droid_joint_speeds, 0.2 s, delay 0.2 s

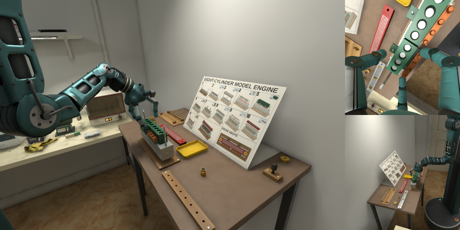R joints -6 -10 119 -38 -68 -134, 411 -52 136, 20 -15 -97, -76 60 -25, 78, tips 0 -45 153, 42 24 153, -42 24 153. Torso joints 821. Base. Camera -114 -417 395, 85 39 -37, 39 -92 -7

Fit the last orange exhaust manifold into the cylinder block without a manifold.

[-0.01, 0.01, -0.06, -0.05, 0.02, 0.05, 0.57, 0.000, 0.000, 0.000, -0.005, -0.003, 0.000, 0.005, -0.003, 0.000, 0.000, 0.000, 0.000, 0.00]
